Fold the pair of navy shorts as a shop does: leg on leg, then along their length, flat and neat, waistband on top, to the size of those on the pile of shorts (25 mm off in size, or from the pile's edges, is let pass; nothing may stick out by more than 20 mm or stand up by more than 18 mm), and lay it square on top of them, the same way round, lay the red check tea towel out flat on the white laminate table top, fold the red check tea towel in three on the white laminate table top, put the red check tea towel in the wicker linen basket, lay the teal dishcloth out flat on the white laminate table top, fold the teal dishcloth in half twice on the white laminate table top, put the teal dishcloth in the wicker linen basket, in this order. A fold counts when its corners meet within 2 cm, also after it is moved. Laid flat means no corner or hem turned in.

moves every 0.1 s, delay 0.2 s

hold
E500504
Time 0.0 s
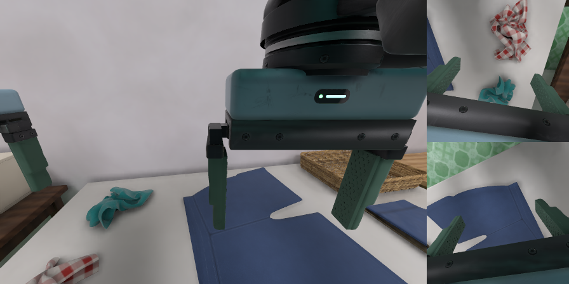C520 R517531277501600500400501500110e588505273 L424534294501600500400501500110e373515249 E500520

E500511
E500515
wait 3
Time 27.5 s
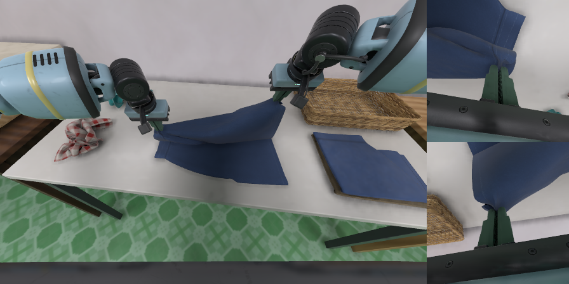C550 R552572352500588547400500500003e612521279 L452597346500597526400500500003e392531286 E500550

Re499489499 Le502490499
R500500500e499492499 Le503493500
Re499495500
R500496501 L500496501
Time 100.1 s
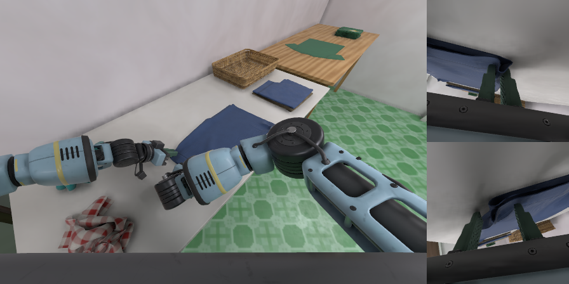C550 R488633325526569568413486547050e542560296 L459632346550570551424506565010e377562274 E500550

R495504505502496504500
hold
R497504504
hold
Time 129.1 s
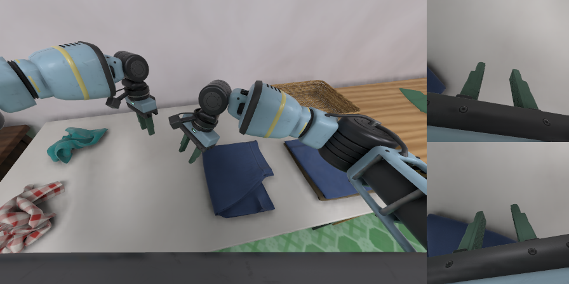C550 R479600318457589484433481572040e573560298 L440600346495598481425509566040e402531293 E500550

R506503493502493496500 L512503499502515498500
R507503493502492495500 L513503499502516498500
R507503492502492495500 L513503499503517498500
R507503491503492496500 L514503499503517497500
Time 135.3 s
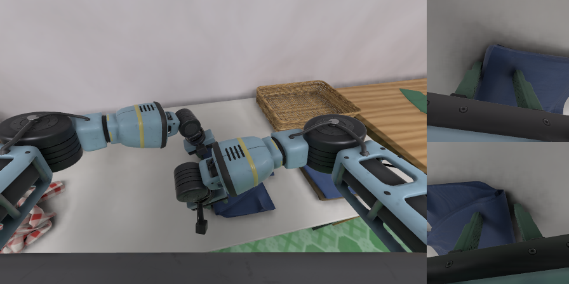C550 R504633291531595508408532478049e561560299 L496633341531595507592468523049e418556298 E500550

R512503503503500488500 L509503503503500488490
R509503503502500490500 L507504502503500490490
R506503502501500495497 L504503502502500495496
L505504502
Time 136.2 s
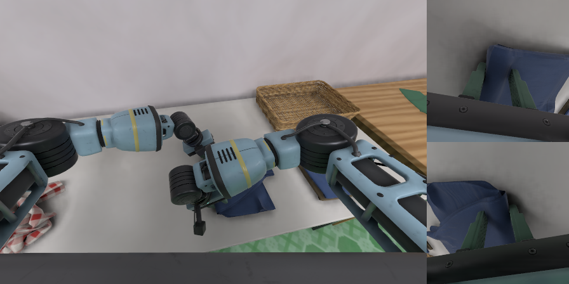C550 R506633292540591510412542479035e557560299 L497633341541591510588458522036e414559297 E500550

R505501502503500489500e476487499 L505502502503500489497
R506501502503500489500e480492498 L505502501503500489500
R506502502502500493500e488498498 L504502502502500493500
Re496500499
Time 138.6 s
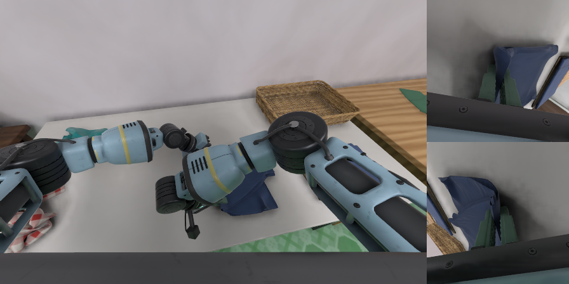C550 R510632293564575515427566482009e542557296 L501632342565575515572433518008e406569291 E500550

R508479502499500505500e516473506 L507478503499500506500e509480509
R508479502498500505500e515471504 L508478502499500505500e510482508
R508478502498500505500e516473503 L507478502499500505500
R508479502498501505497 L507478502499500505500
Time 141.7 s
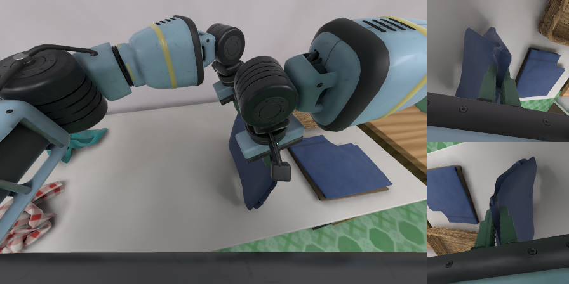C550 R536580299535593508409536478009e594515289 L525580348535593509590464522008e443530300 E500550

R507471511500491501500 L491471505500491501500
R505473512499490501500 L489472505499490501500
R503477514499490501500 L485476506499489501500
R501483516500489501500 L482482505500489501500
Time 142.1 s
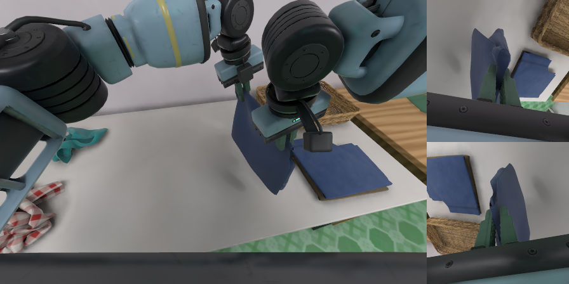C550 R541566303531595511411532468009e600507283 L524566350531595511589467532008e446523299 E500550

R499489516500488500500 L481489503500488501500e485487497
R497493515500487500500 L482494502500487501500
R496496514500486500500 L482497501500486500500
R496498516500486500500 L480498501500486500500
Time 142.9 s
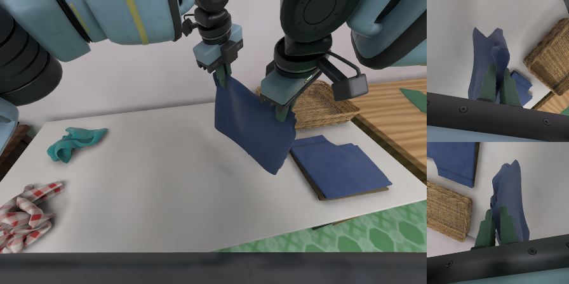C550 R541557316524595520427531439009e601508283 L510557353524595520573469561008e434515297 E500550

R494498518501487500500 L480498501500486500500
R493499518500486500500 L481498501500486500500e487492495
R493499519500486500500 L481499500500486500500
R492499519500486500500 L481499499500486500500
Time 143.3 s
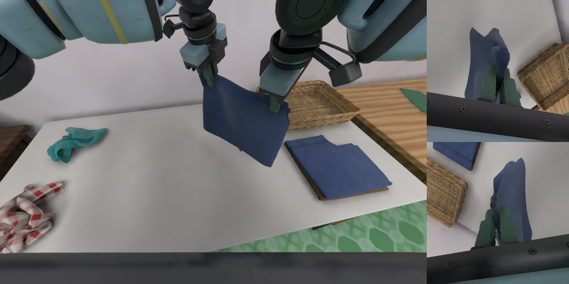C550 R538557324519595525443531424009e600509284 L500557353518595525557469576008e427513296 E500550

R491500518500487500500 L480500499500487500500
R490499519501487500500 L480500499500487500500
R490499520501486500500 L480499498500486500500
R490500520500486500500 L482499498500486500500
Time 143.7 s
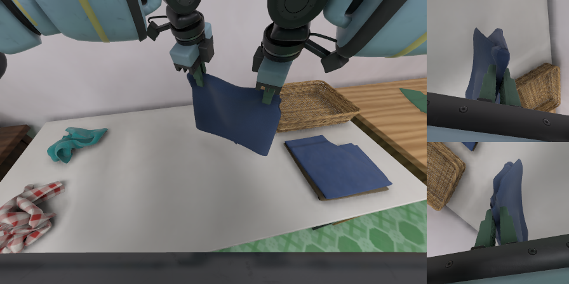C550 R535557333513595528460531414008e597511286 L491557353513595528540469586008e422511294 E500550

R489500520500486500500 L482499498500486500500
R489500521500486500500 L482500498500487500500e491494495
R489500521500487500500 L482499498500487500500e491493494
R489499519500487500500 L484499498500487500500e492495495
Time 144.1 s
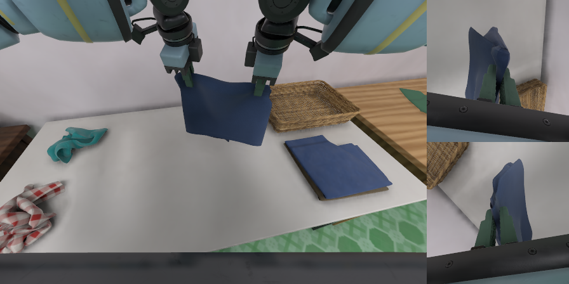C550 R530557342507595530478531407008e594513289 L483557353507595530522469593008e417510292 E500550

R491499515501489500500 L487499498500489500500e494497497
R494500512501492500500 L490500499500492500500e496498498
L495500499500496500500
R499500502
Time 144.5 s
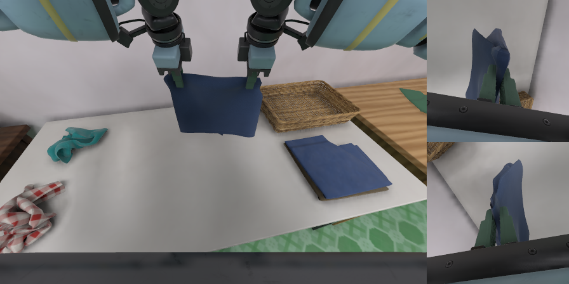C550 R526557350501595531496531405008e589515291 L476557352501595531504469595008e413508290 E500550

hold
L500499500
hold
hold
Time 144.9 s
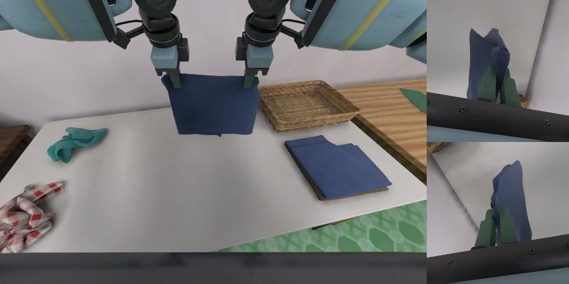C550 R525557352500595531499531405008e588516292 L475557352500595531501469595008e412507290 E500550

R501499500
hold
hold
hold
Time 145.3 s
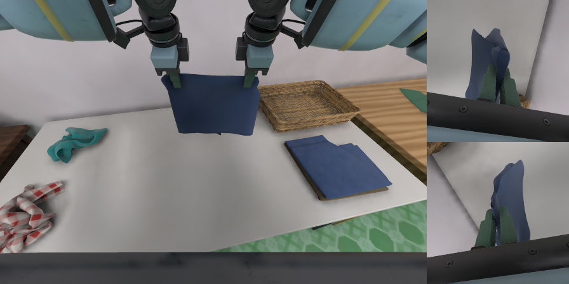C550 R525557352500595531499531405008e588515292 L475557352500595531501469595008e413507290 E500550

hold
B500498500
B500496500
L501499500500499500500 B499493501
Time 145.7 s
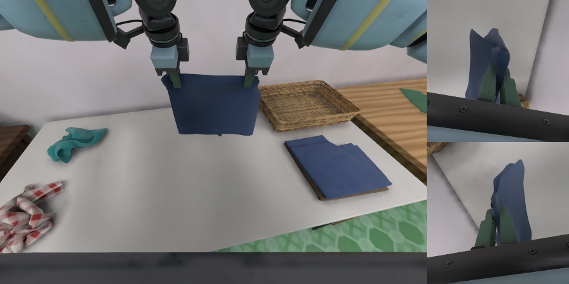C550 R525557352500595531499531405008e588515292 L475557352500595531501469595008e413507290 E500550

B499491502
B499489502
B499487502
B498485503
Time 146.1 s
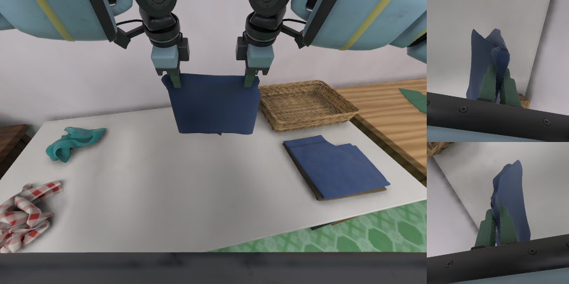C550 R525557352500595531499531405008e589515292 L475557352500595531501469595008e413507290 E500550

L500500500 B498482504
B498480504
B498478504
B498477504
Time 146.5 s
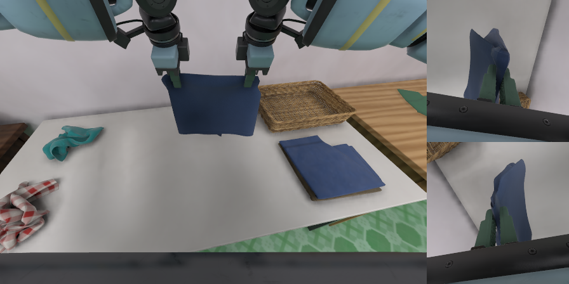C550 R525557352500595531499531405008e588515292 L475557352500595531501469595008e413507290 E500550

B497475505
B497473505
B497471505
B497469505
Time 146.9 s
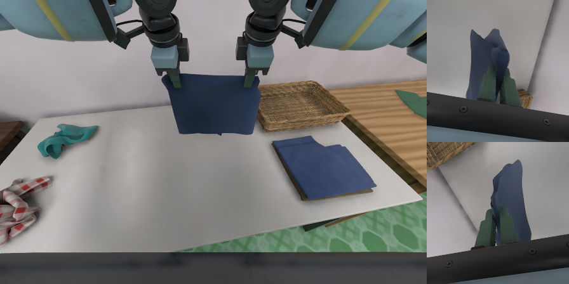C550 R525557352500595531499531405008e589515292 L475557352500595531501469595008e414508290 E500550

R501500500 B497468506
B497466506
B497465507
B496464507
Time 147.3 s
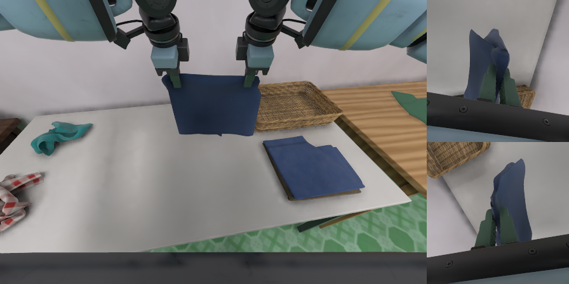C550 R525557352500595531499531405008e590515292 L475557352500595531501469595008e414508290 E500550

B496463507
B496462507
B496461507
B496461507
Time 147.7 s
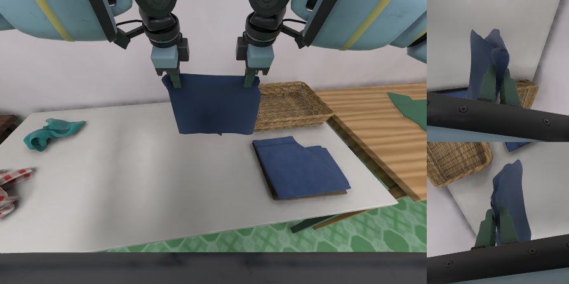C550 R525557351500595531499531405008e590515292 L475557352500595531501469595008e414508290 E500550

B496460507
B496460507
B496460508
B496460508
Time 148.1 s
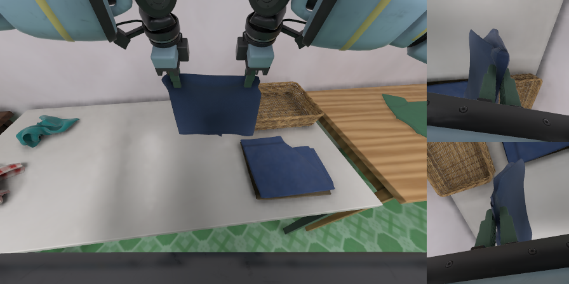C550 R525557352500595531499531405008e588515292 L475557352500595531501469595008e413508290 E500550

B496459507
B496459507
B496460507
B497461508
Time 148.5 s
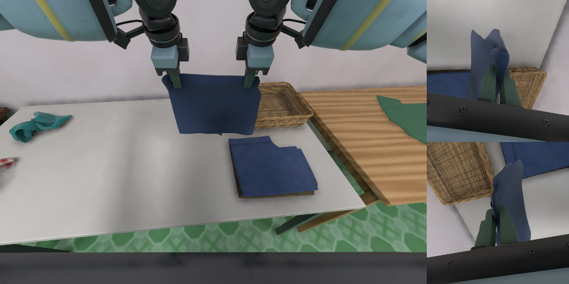C550 R525557352500595531499531405008e588515292 L475557352500595531501469595008e413508290 E500550

B497461508
B496461507
B496462506
B496464506
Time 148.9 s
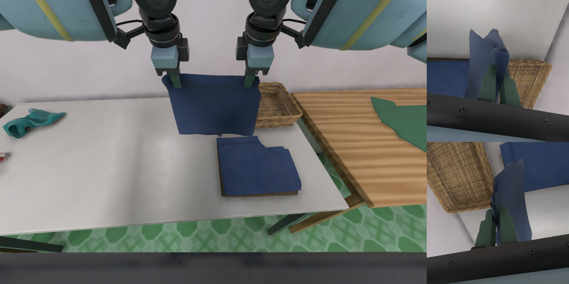C550 R525557352500595531499531405008e588515292 L475557352500595531501469595008e413508290 E500550

B496465507
B497466507
B497467506
B497469505
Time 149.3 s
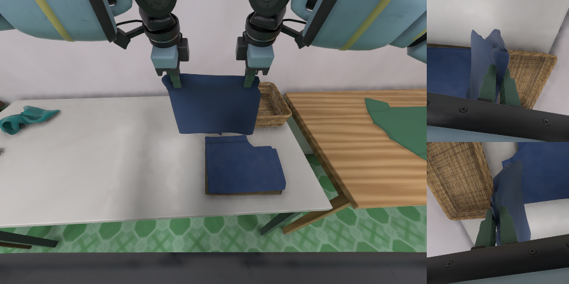C550 R525557352500595531499531405008e589515292 L475557352500595531501469595008e414508290 E500550

B497470505
B497472506
B497474505
B498475505
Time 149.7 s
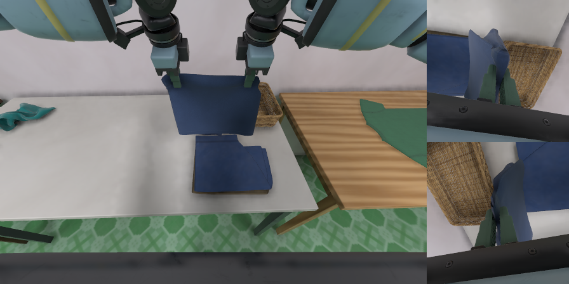C550 R525557352500595531499531405008e588515292 L475557352500595531501469595008e412508290 E500550

B498477504
B498479504
B498481503
B498484503
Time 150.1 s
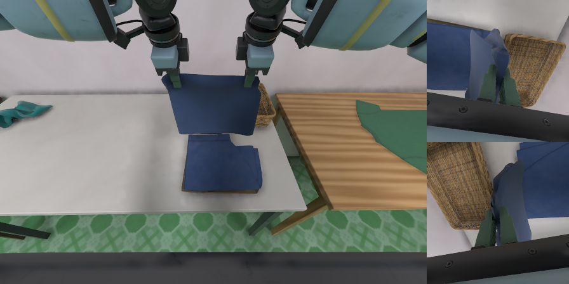C550 R525557352500595531499531405008e589515292 L475557352500595531501469595008e414508290 E500550

B498486503
B499488502
B499490502
B499492501
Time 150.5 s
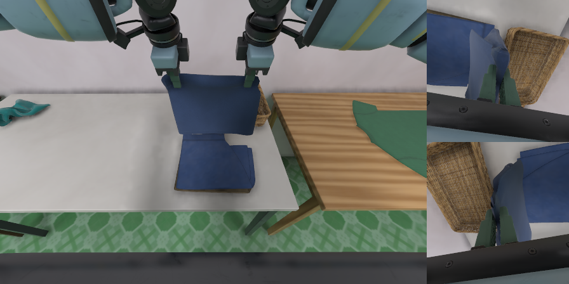C550 R525557352500595531499531405008e588515292 L475557352500595531501469595008e412508290 E500550

B500495501
B500497501
hold
hold
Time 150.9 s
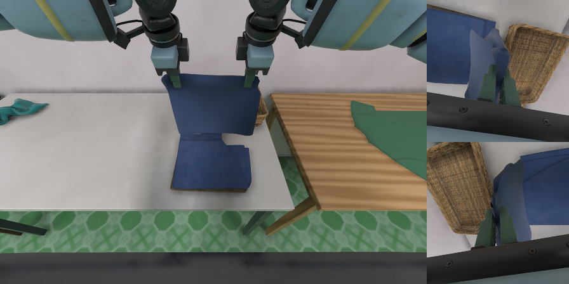C550 R525557352500595531499531405008e588515292 L475557352500595531501469595008e412508290 E500550

hold
hold
R500500500 L500500500
hold
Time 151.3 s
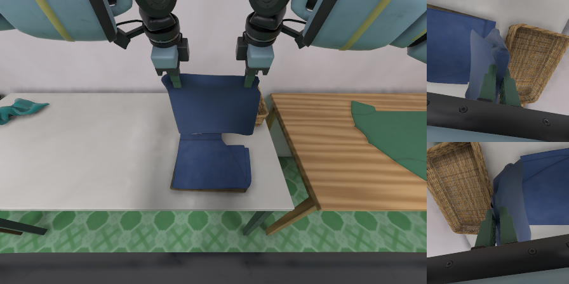C550 R525557352500595531499531405008e588515292 L475557352500595531501469595008e413508290 E500550

hold
hold
hold
R500501503502500500500 L500501503502500500500
R499503507505500500500 L499503507505500500500
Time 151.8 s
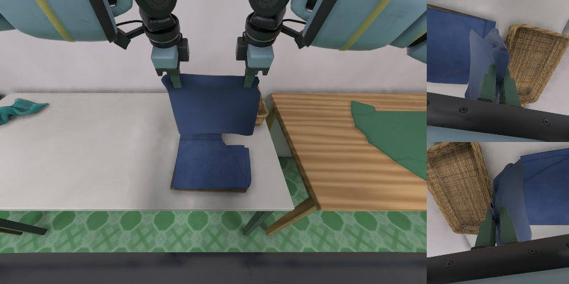C550 R525557352500595531499531405008e588516292 L475557352500595531501469595008e413508290 E500550

R499506511508500500500 L499506510508500500500
R499508513510500500500 L499507513510500500500
R499508514511499500500 L499507515511500500500
R499507515512499500500 L498507515512500500500
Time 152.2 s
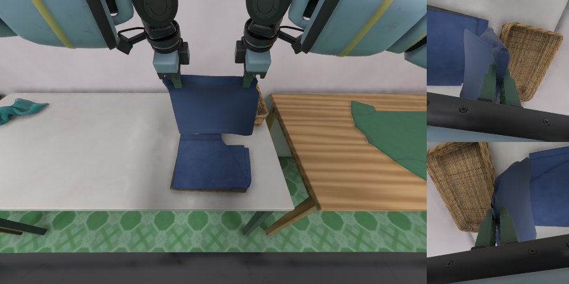C550 R525559355500592539499539408008e589516292 L475559355500592539501461592008e412508290 E500550

R499507515512500500500 L498507514512500500500
R499508515511500500500 L499507514511500500500
R499507515511500500500 L499507515511500500500
R499507514511500499500 L499506514511500499500e498502500
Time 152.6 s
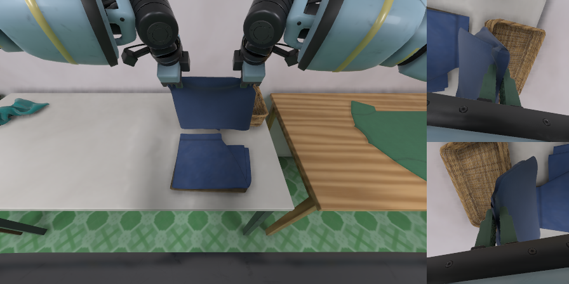C550 R524562361500584554499554416008e590519292 L474562362500584554501446584008e410510290 E500550

R499506511509500499500 L499505511509500499500
R499503507507500500500 L499503508507500500500
R500501504
hold
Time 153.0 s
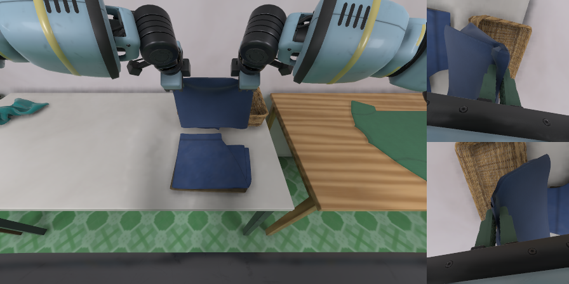C550 R524565367501576565500565424008e590522293 L474565367501576565500435576008e409512291 E500550

L500499500501500500500
hold
hold
hold
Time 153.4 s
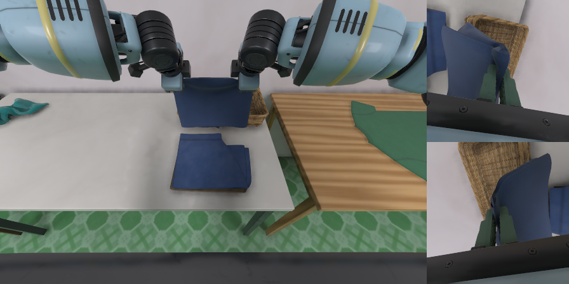C550 R524565367500574567500567426008e591522293 L474565368500574567501433574008e409512291 E500550

hold
hold
hold
hold
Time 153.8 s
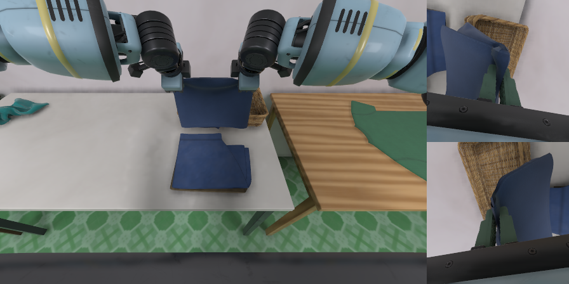C550 R524565367500574567500567426008e591522293 L474565368500574567501433574008e409512291 E500550

hold
hold
hold
hold
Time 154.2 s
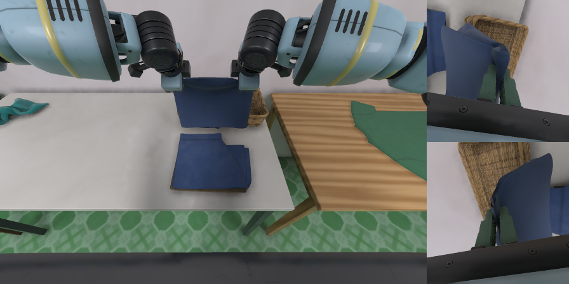C550 R524565367500574567500567426008e591522293 L474565368500574567501433574008e409512291 E500550

hold
hold
hold
hold
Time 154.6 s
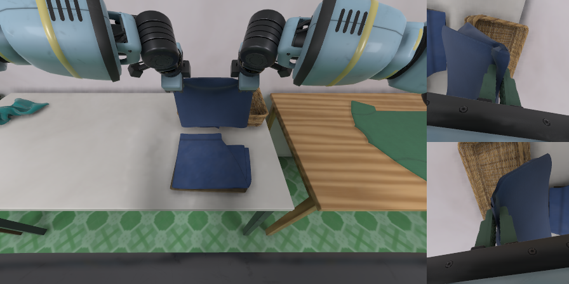C550 R524565367500574567500567426008e591522293 L474565368500574567501433574008e409512291 E500550

hold
hold
hold
R500503499501500500500e501498499 L500503498
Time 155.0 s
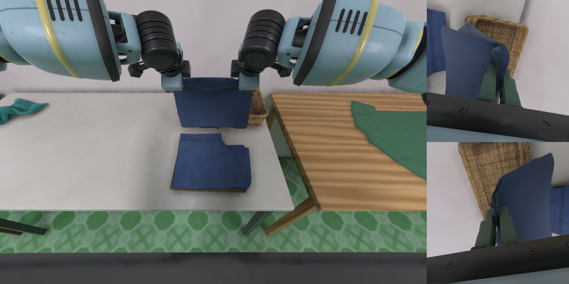C550 R524565367500574567500567426008e591522293 L474565368500574567501433574008e409512291 E500550

R500506497 L500507497501500500500
R500510495502500500500 L499510495
R500512494 L500512493502500500500
R500515493502500500500 L500514493
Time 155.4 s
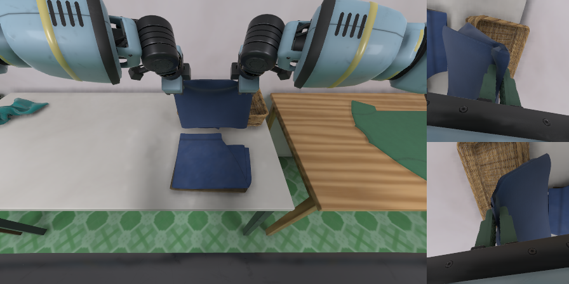C550 R524567366500574567500567426008e591522293 L474567367500574567501433574008e409512291 E500550

R500514493 L500515493502500500500
R500514492502500500500 L500514492502500500500
R501513492 L500514491502500500500
R501514491502500500500 L500513491502500500500
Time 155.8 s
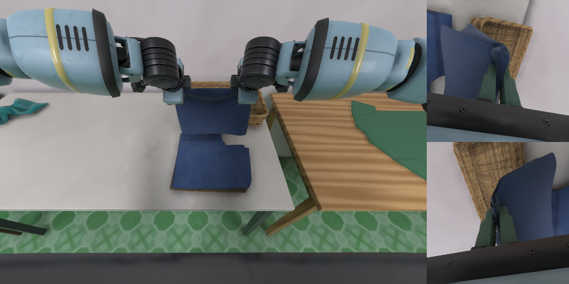C550 R524573363500572569499569428008e593525293 L474573364500572569501431572008e407515291 E500550

R500514491502500500500 L500513491502500500500e497503500
R500513490502500499500 L499512491502500500500e498502500
R500511490 L499512490502500500500
R500511488502500500500 L500511487
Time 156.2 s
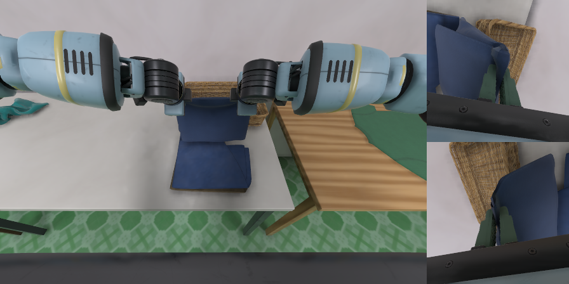C550 R524579360500570571500571430008e594528293 L474579360500570571501429570008e406518292 E500550

R500509486 L500508486502500500500
R501507485 L500507486
R501506486502500500500 L500507485502500500500
R500506486e502499499 L500506485
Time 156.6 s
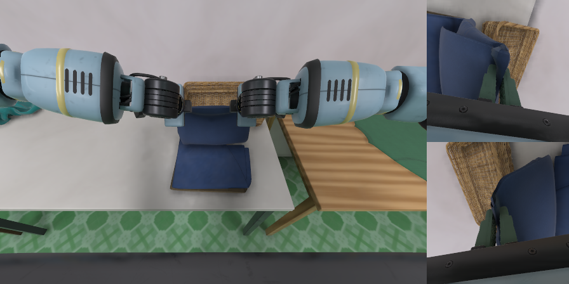C550 R524584354500569573500573431008e596530293 L474583354500569573501427569008e405519292 E500550

R500506486 L500506485501500500500
R500505488501501500500 L499505488501500500500
R500504491 L500504492501500500500
R500502496501500499500 L500501496
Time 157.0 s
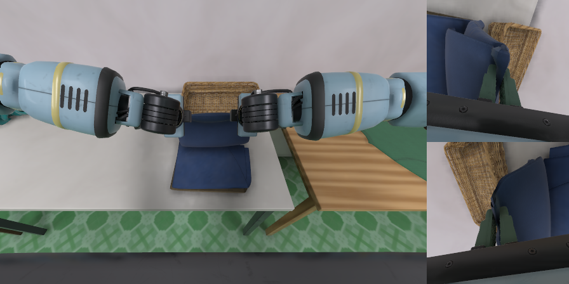C550 R524586348500568574500574432008e597531292 L474586348500568574501426568008e404521292 E500550

hold
hold
hold
hold
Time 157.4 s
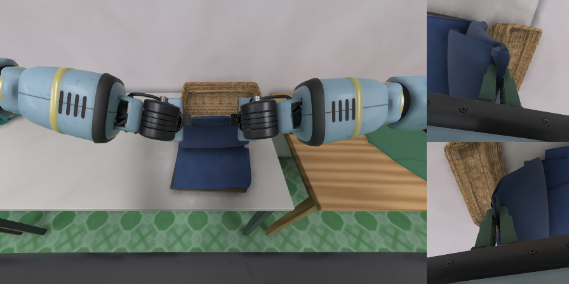C550 R524587346501567574500574433008e597532292 L473587347500567574501426567008e403521292 E500550

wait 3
R500502497 L500503497
R500506493501500500500 L500506494501500500500
R501511489 L500510490502500500500
R501513487502500500500 L500513487e501505502
R500514487502500500500 L500515486502500500500
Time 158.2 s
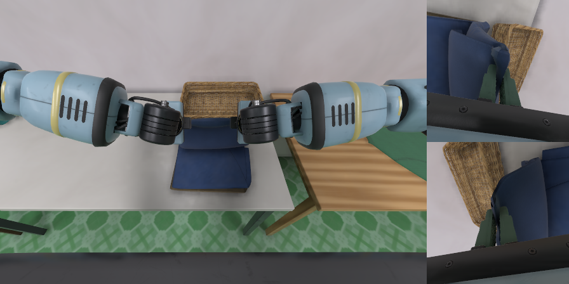C550 R524589344500566575500575434008e597532292 L474589345500567575501425567008e403522292 E500550

R500515487502500500500 L500515486503500500500
R500515486502500500500 L500515486
R500515485502500500500 L500514486502500500500
R500514486502500500500 L500514486
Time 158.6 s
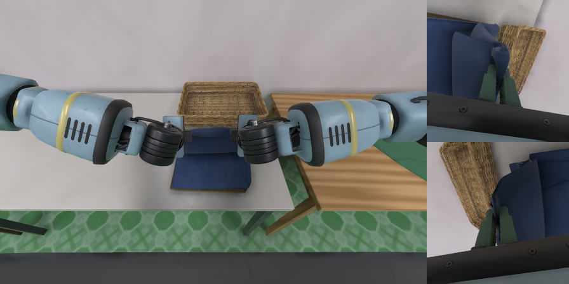C550 R524595339500564577500577436008e597537293 L474595339501564577501423564008e404526293 E500550

R500515487502500500500 L500515486502500500500
R500515487502501500500 L500514487502500500500
R500515486502501500500e495509502 L500515486502500500500e505510504
R500514486502500499500 L500514486502500500500e505511503
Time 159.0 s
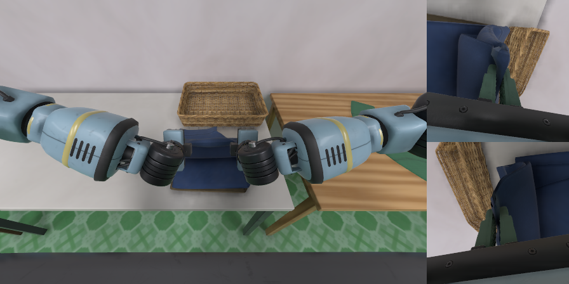C550 R524602333500562578500578438008e596542293 L473602333500562578501422562008e405531294 E500550

R500514486502500499500 L500514486503500500500e504514503
R500515486503500500500 L500514486503500500500e506513504
R501515486503500500500 L500515486503500500500e507514504
R501514486503500500500 L500514486e506514503
